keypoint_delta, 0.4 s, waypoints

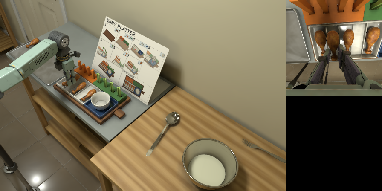R -372 963 994, -1 100 0, 70 0 -71, 21. Base. Camera 1035, 0 74 68, 100 0 0

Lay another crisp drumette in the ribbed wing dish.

R500504501503501497496501503 B500500500
